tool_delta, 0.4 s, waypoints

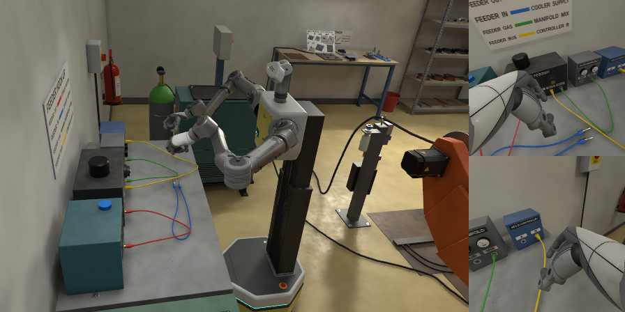R -306 1005 2069, -36 74 -57, -84 1 54, 13, tips 16 30 122, 18 72 123, 7 46 80, -11 44 71. L -195 881 1587, -14 91 38, 96 3 28, 18, tips 16 -26 123, 17 -73 124, 6 -47 80, -10 -43 72. Base. Camera 2019, 5 48 87, 100 -9 0

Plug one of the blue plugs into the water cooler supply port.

R500500500500500500501t500500500i500500500m500500500r500500499 L482510602503519498495t500496498i500504498m500500498r500500499 B500500500
